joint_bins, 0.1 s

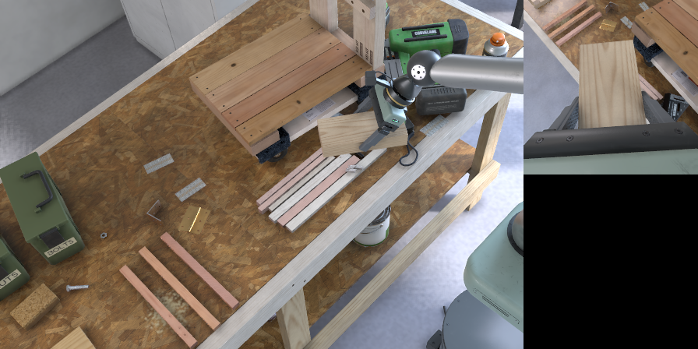R joints 0 -7 19 111 30 47 132, 450 232 1189, 38 48 -79, 79 -62 0, 89. Torso joints 486. Base. Camera -178 961 2347, 49 -33 -80, -68 -72 -12

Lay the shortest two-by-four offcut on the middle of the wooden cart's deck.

130 138 128 120 123 124 134 182 128 128 128 128
